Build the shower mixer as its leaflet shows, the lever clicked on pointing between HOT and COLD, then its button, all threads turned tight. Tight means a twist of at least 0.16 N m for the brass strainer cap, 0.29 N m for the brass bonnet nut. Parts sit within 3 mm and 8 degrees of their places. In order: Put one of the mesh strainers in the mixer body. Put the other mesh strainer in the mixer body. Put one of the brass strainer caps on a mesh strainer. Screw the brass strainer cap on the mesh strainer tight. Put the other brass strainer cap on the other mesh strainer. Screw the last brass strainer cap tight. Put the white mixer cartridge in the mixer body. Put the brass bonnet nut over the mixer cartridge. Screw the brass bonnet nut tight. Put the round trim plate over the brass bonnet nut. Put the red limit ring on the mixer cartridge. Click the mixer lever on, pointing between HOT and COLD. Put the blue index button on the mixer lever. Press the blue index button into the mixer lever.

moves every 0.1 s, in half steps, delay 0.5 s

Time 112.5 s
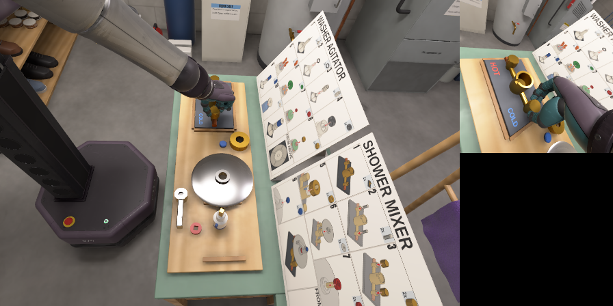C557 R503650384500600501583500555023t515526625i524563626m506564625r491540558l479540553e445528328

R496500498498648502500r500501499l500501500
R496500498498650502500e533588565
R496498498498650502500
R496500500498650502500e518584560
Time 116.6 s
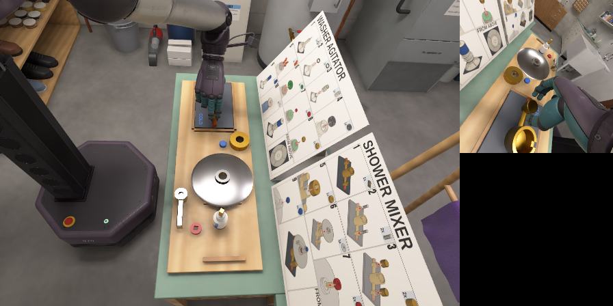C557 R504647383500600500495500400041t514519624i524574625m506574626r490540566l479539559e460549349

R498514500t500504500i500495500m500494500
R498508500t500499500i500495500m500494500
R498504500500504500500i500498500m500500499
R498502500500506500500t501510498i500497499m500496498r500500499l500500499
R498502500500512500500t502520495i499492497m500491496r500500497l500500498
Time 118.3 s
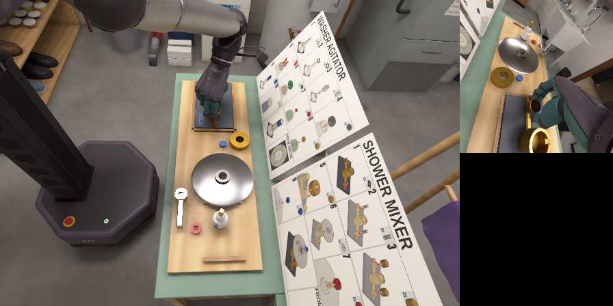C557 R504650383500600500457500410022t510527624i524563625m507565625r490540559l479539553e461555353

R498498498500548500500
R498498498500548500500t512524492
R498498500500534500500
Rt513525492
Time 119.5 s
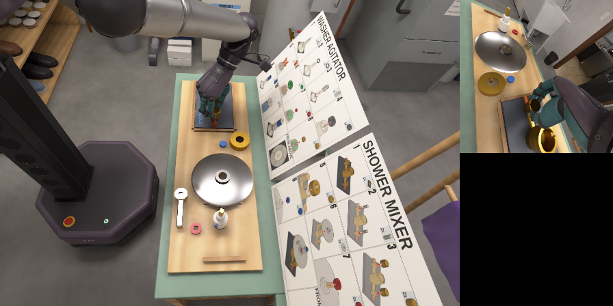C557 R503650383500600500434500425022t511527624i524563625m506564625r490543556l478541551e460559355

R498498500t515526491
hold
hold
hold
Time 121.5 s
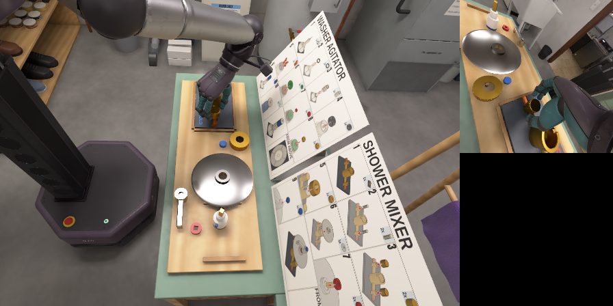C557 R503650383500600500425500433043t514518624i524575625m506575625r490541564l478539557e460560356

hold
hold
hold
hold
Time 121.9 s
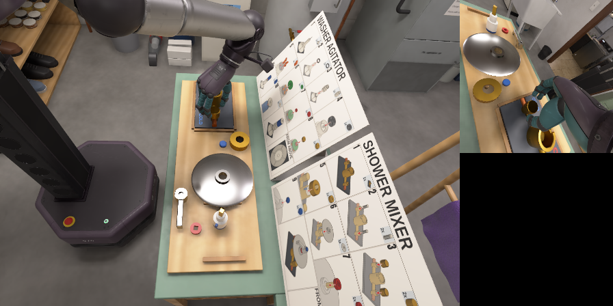C557 R503646383500600500425500433043t514518624i524575625m506575625r490541566l478539559e460558355

hold
Rt500497501i499504501m500496498
Rt500488502i497514502m499483488
Rt500478500i495524500m499470468
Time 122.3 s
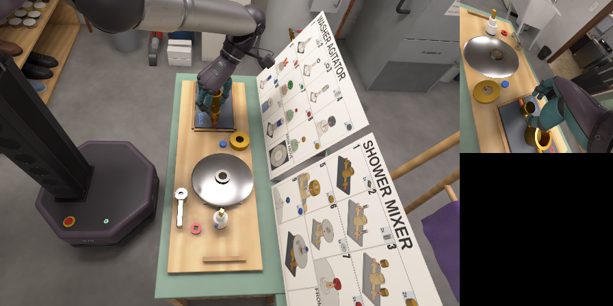C557 R503644383500600500425500433043t514518624i524575625m506575625r490541566l479539560e461556354

Rt501475498i493524497m500475459
Rt501482497m501487468
Rm501497484
Ri499502499m500498493
Ri499501500m500500495
Rt500499500
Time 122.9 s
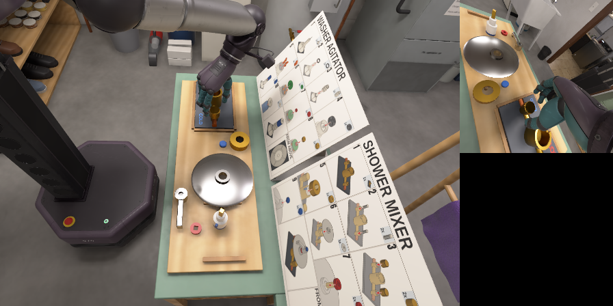C557 R503644383500600500425500433052t514506626i521590627m505556611r490541566l479539560e461555354

Re507482505
Re515458512
Re525436524
Re527426531
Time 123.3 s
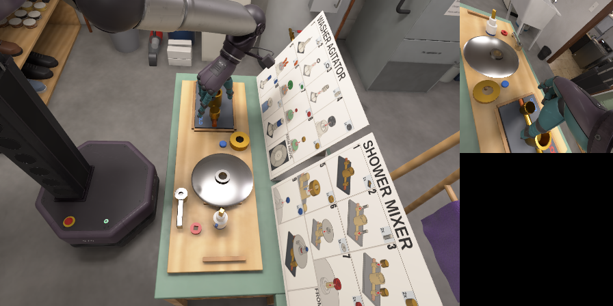C557 R503644383500600500425500433071t515489623i516605624m506543578r490541566l479539560e461555354

Re528420541
Re527424547
Re526426556
Re522430560
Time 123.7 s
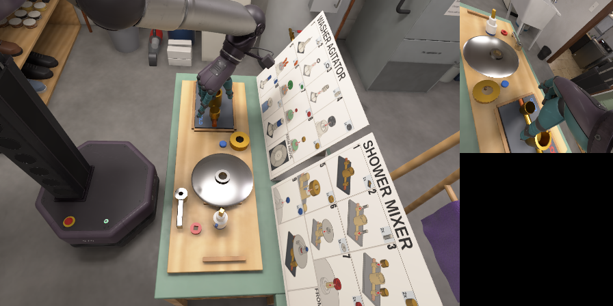C557 R503644383500600500425500433072t515487623i515606624m506543575r490541566l479539560e461553354

Re519432566
R499496494502498500500t500508502i500493502
R498496482504488502500t500512502i500489502
R499494468505474506500t500513501i500487501
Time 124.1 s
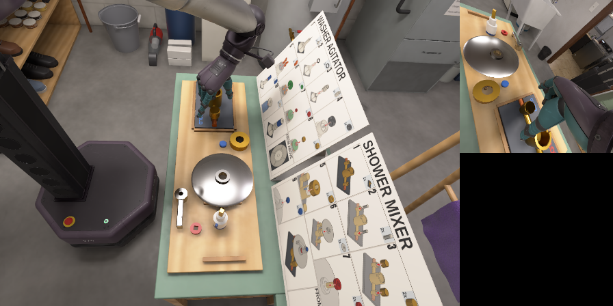C557 R503644383500600500426500433072t515487623i515606624m506543575r490541566l479539560e466542360

R501492452507452509500t500511500i500488500e502446522
R502490439509434513500t500509499i500490499e502440518
R503490431510422517500t500511500i500489500
R503488427510416519500t500512500i500488500
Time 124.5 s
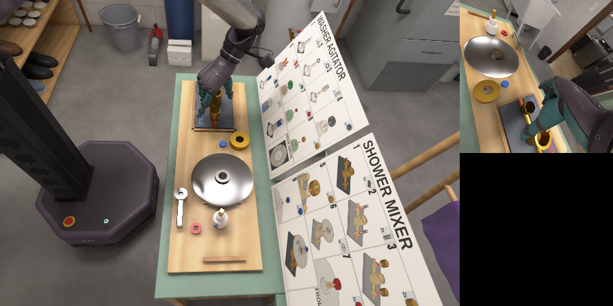C557 R503644383500600500426500433070t515489623i515604624m506543575r490541566l479539560e469533367

R502490425508412521500t500512500i500488500
R503490427506410521500t500509500i500488500
R503490429502410522500t500509500i500489500
R503490433498410522500t500509500i500495500
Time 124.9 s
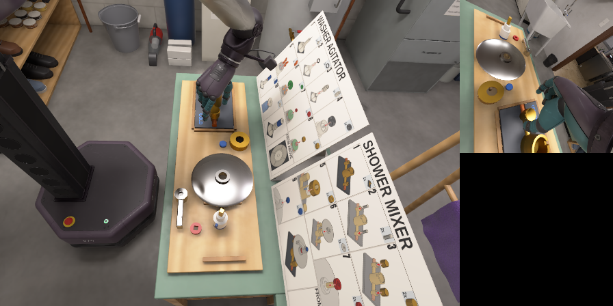C557 R504643377496600503440500420046t515505625i515587625m506543575r490541566l479539560e469528368

R501490436496410522500t500502500
R502490438494410523500t500506498i501491498m500500499r500500499l500500499
R500492438492410521500t500502500i500499500m500501500r500499500l500499500
R500492440488410519500t501510498i501491498m500500499r500500499l500500499
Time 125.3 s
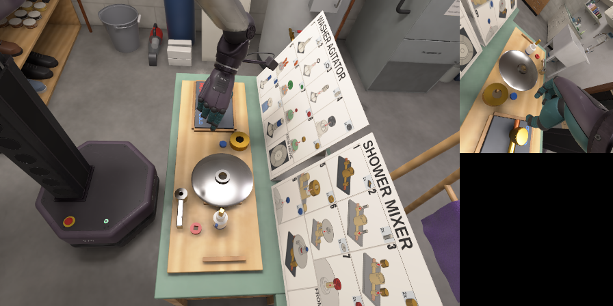C557 R504642366484599503481500402025t515519625i515573625m506543574r490541566l479539560e467521365

R498492442486410518500t500498501i499502501
R498492442484410516500t500503499i500497499r499500500l500501500
R496492442484410516500t499498501i499504501m500500501r500500501l500500501
R496492440481410514500
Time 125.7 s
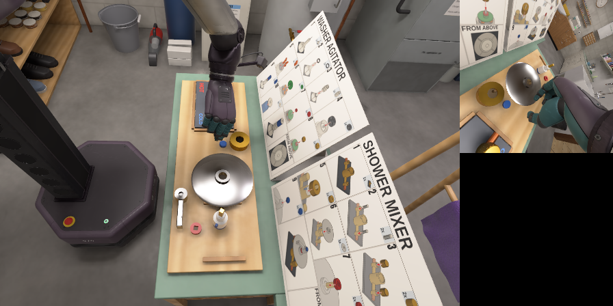C557 R504640356473596492529500404014t515525624i516566625m506543574r490541566l479539559e465516362

R494492440481410510500e483482474
R492494439479410508500e477488456
R492494439478410504500e469496437
R490494439478410502500e462502424
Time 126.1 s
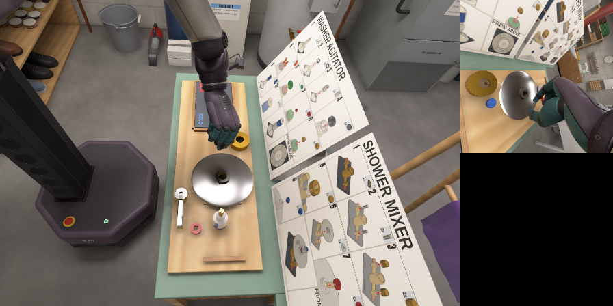C557 R505639346472592472570499429009t516529624i516562625m506543573r490541565l479539559e464511361

R489494437478410500500e450506407
R489494435478410496500
R489496433479410494500
R491496431481410490500
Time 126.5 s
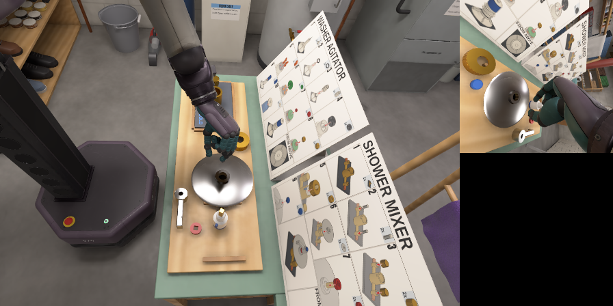C557 R505638335485586452595500469010t515529624i515564625m506543574r490541566l478539560e461507358

R491494429481410488500
R490494425482410486500
R490496425482414484500
R489498429486420485500
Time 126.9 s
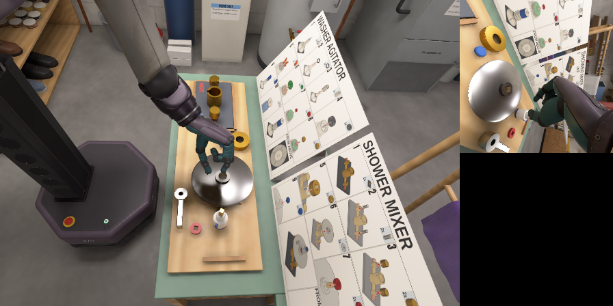C557 R505636325510579440599500516010t515529624i515564625m506543574r490541566l478539560e455507345

R490500443491436487500
R492502459495452492500
R494502479498472496500
hold
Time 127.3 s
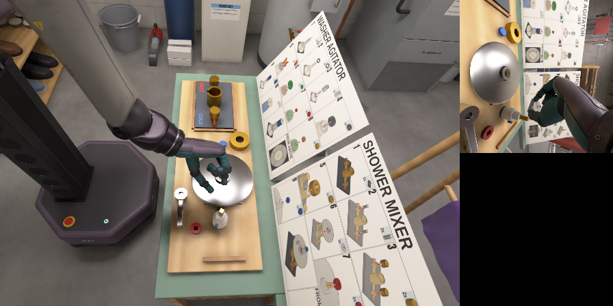C557 R505635315542571444581500559010t515529624i515564625m506543574r490541566l478539560e443511329

hold
hold
hold
hold
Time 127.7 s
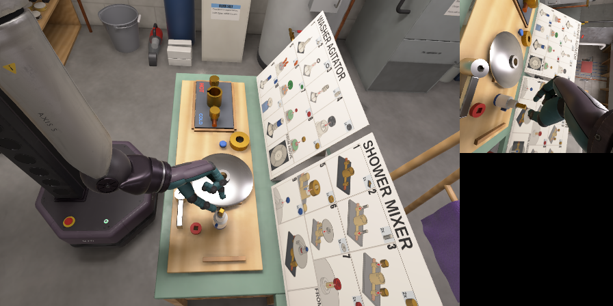C557 R505635305565564459554500584010t515529624i515564625m506543574r490541566l478539560e436517321

hold
hold
hold
R498496504
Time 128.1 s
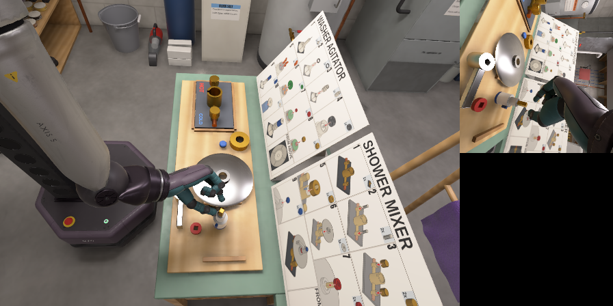C557 R505635304567564463549500587010t515529624i515564625m506543574r490541566l478539560e436518321

hold
hold
R498498502
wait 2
R502514500
R508526497
R510536495
R512536495
R508532495
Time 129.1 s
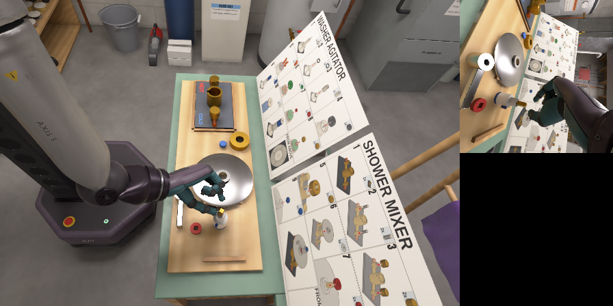C557 R505635304567564463549500587010t515529624i515564625m506543574r490541566l478539560e436518321

R508528497
hold
hold
hold
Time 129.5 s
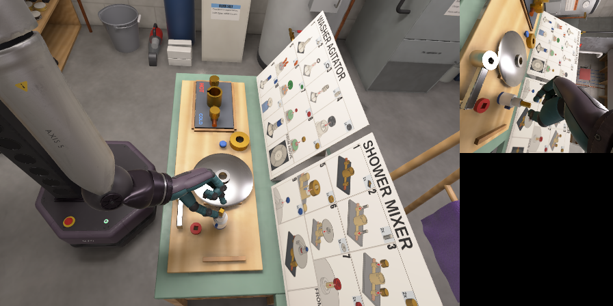C557 R506639304567564463549500587010t515529624i515564625m506543574r490541566l478539560e437521321

hold
Rt500506500i500496500
hold
Rt500506500i500495500
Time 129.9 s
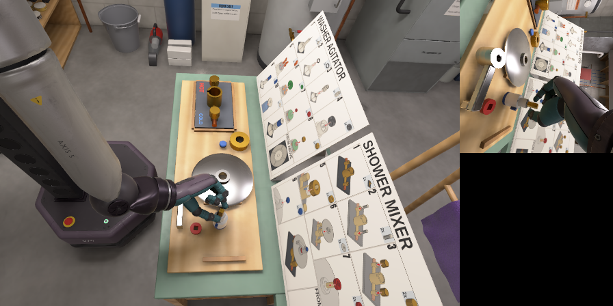C557 R508643303567564463549500587010t515529624i515564625m506543574r490541566l478539560e438526321

Rt500505500i501495500
Rt500505500i501495500
Rt500501500i501495500
Rt501509497i501491497m500500499r500500499l500500499
Rt502519492i503482492m500500497r500500497l501500497
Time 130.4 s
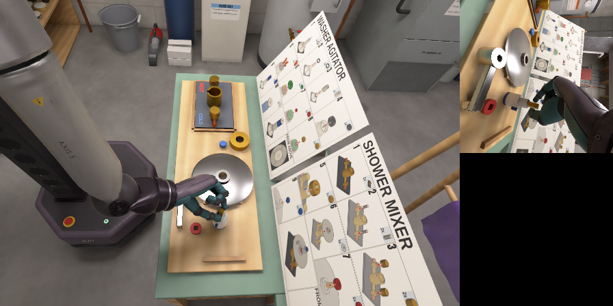C557 R508644303567564463549500587005t515533625i515562625m506543574r490541566l478539560e438527321

Rt503528487i504475487
Rt503526488i505476488m500500497r500500497l501501497
Rt503526489i504475488m500500497r500500497l501501498
Rm500500497r500500497l500500498
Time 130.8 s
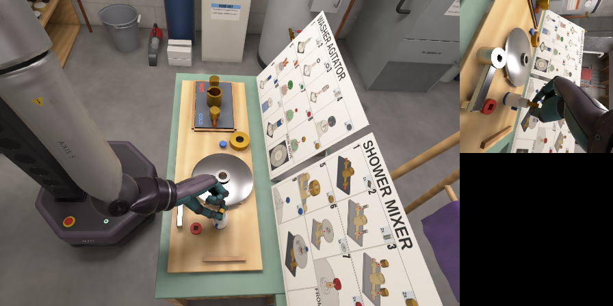C557 R508644303567564463549500587000t515536625i516558626m506543574r490541566l478539560e438527321

Rm500500497r500500497l500500498
hold
Rm500500497r500501497l500501498
R498496502
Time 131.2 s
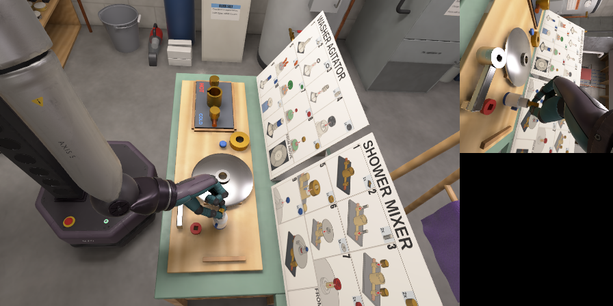C557 R508644303567564463549500587000t516538624i517557625m506544571r490540563l479539556e438527321

R497482512m500500497l500501498
R497464528500506498500m500500497r499501498
R498450562500516498500
R496444599500528498500
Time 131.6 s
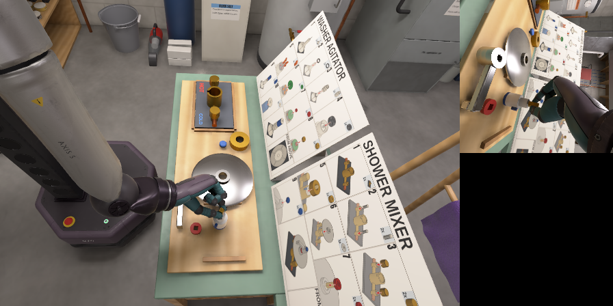C557 R508644303567564463549500587000t515538624i516557625m506544568r490540559l479540554e438527321

R495448629500536500500m500501499r500501499l500501499
R493452647500540502500
R492460656500544502500
R490464658500546502500e564462576
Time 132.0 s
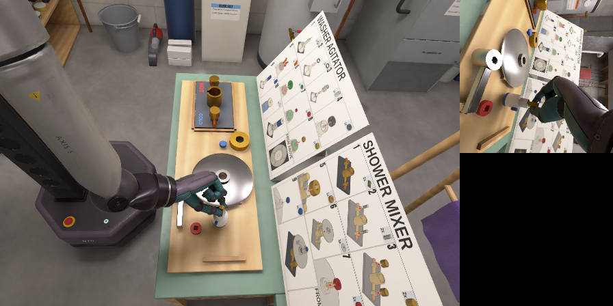C557 R508641305567564462550499587000t515538624i516557625m506544564r490542557l478541552e438525321

R488470658498548502500e573476587
R488472656498550502500
R488474656498550502500
R490476654498550502500e578508613
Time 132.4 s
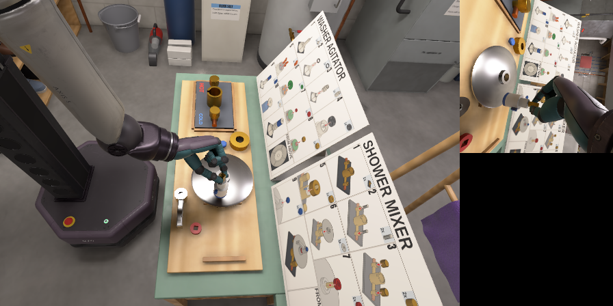C557 R508633323560563450565499576000t515538624i516557625m506545563r490543556l478542551e439514324

R490478656498550500500e574520615
R490480656498550500500e568530616
R490484656500550500500e562538618
R492486656500548502500e554546615
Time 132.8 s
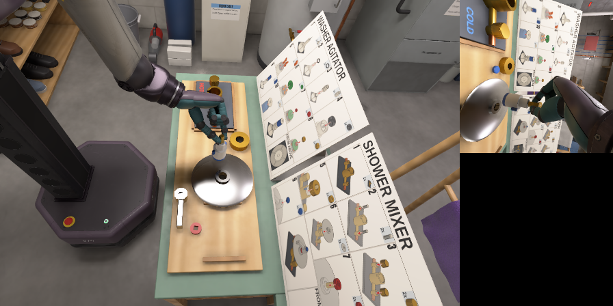C557 R506628347545564438582498558000t515538624i516557625m506545563r490543556l478542551e449509337

R492490652500546502500e546552614
R491496644500542502500e538556611
R490504618500536502500e528554596
R493508587500526500500e520548572
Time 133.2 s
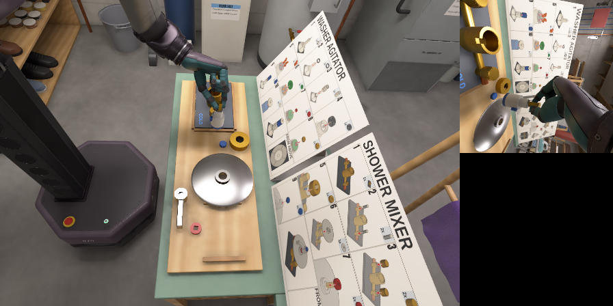C557 R505625370528563428594499535000t515538624i516557625m506545563r490543556l478542551e460511353

R495508551500516500500
hold
hold
hold
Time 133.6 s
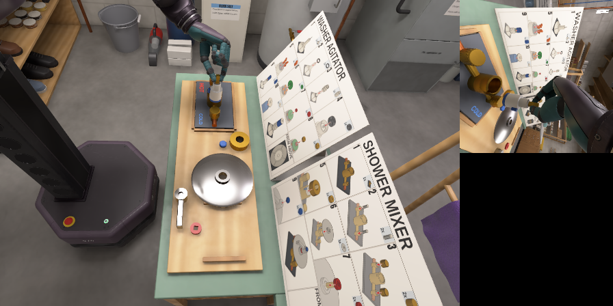C557 R504624393510564424599499512000t515538624i516557625m506545563r490543556l478542551e468518371

hold
hold
hold
R498500496
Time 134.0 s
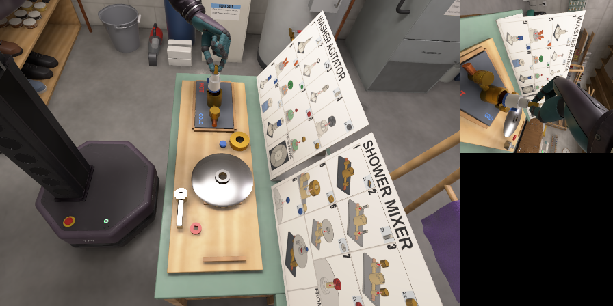C557 R503625401503564423600499503000t515538624i516557625m506545563r490543556l478542551e471523380

hold
R497500494t505525489
hold
hold
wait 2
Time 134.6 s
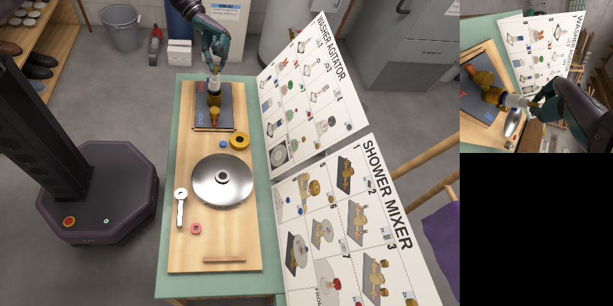C557 R503625402503564423600499503000t515538624i516557625m506545563r490543556l478542551e471524380

R498500500500500498500
R498502500500498496500
R496504500499498494500
R496504498499496494500
R498508498
R498510498
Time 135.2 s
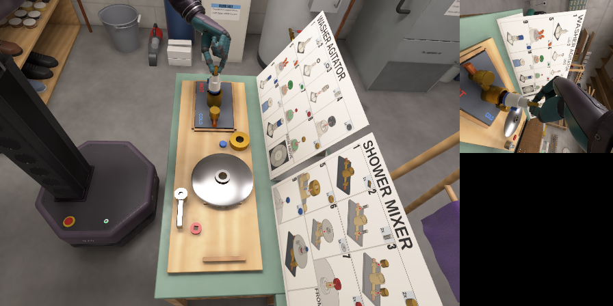C557 R503625401503564423600499503000t516538624i516557625m506545563r490543556l478542551e471524380

R498514498
R498518498
R498528498
R498538498
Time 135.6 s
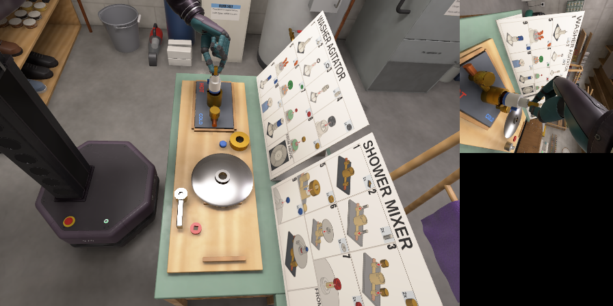C557 R502626401505564423600497504000t516538624i516557625m506545563r490543556l478542551e471525380

R498542498
R498540498
R498528498
hold
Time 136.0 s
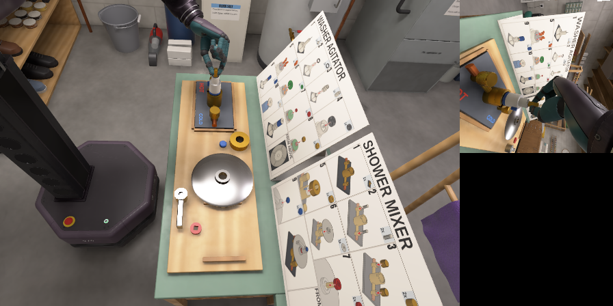C557 R503628401506563423600496505000t516538624i516557625m506545563r490543556l478542551e471526381

hold
hold
hold
Rt503523490i504477489
